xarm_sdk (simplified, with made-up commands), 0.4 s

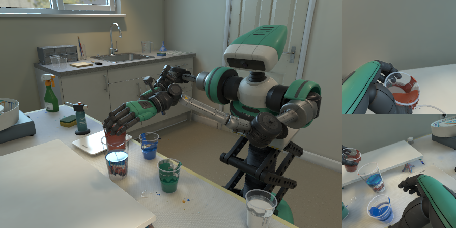R 554 -219 156, 38 67 -64, 87 -49 0, 92, tips 15 -7 124, 21 101 125, 4 100 125, -13 101 121, -27 99 105. L 805 -70 209, 60 -35 -72, -80 -33 -51, 60, tips 16 -10 124, 21 -85 125, 4 -85 125, -13 -81 122, -28 -81 109. Camera 1169 607 535, -62 -70 -35, -75 66 0
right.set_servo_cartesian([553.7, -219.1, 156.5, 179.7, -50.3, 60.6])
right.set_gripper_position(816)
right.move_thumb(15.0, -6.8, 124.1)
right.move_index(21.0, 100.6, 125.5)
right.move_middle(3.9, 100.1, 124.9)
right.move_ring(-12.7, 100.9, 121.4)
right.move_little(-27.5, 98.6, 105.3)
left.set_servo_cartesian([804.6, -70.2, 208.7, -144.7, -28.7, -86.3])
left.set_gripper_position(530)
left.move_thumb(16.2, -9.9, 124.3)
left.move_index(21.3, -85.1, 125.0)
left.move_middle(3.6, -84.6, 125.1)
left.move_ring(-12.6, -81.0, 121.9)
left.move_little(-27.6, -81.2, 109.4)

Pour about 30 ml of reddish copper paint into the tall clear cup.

right.set_servo_cartesian([553.6, -219.0, 156.6, 179.7, -50.3, 60.6])
right.set_gripper_position(818)
right.move_thumb(14.5, -7.6, 124.3)
right.move_index(21.0, 101.1, 125.4)
right.move_middle(4.0, 100.4, 125.7)
right.move_ring(-12.6, 101.0, 121.7)
right.move_little(-27.8, 100.8, 104.9)
left.set_servo_cartesian([796.5, -20.2, 191.4, -147.0, -35.2, -79.3])
left.set_gripper_position(402)
left.move_thumb(16.3, -27.6, 122.3)
left.move_index(21.2, -75.8, 125.1)
left.move_middle(3.8, -80.0, 124.3)
left.move_ring(-11.7, -78.5, 121.7)
left.move_little(-27.6, -81.9, 109.5)
